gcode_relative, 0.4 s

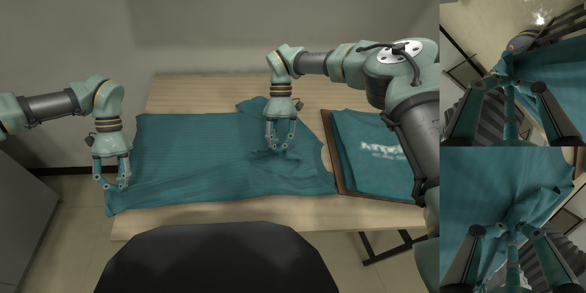R 500 -199 46, -56 0 -83, -83 -4 56, 2, tips 0 -13 145, 6 2 148, -6 4 147. L 396 249 38, -58 0 -81, 81 0 -58, 1, tips 0 3 146, 9 -7 142, -4 -10 146. Base. Head -3 50. Camera 104 -3 538, 64 -3 -77, -5 -100 0

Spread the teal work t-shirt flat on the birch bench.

T1 G91 G1 X-1.6 Y6.4 Z-1.8 A0.0 B0.0 C0.0 S47.6
T2 G91 G1 X1.2 Y-0.8 Z-1.2 A0.0 B0.0 C0.0 S40.0
